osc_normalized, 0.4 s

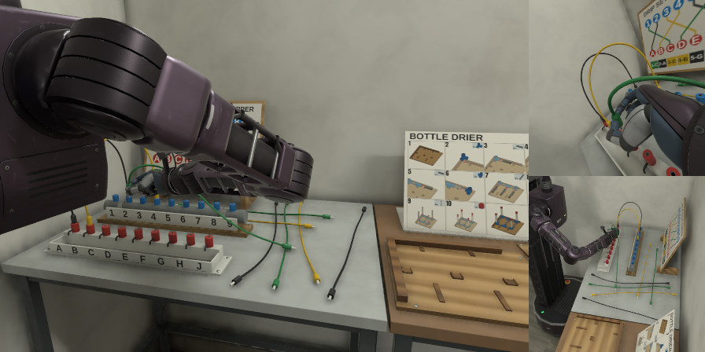R 364 220 170, -64 70 -33, 73 68 2, 2, tips 14 28 90, 16 48 91, 6 38 52, -8 36 47, -18 35 43. Base. Camera -160 -460 420, 84 47 -27, 49 -87 -1

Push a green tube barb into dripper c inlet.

[-0.062, 0.400, -0.287, -0.106, -0.108, 0.079, 1.00, 0.007, -0.003, -0.002, 0.000, 0.000, 0.000, 0.000, 0.000, 0.000, 0.000, 0.000, 0.000, 0.000, 0.000, 0.000, 0.000, 0.000, 0.000]
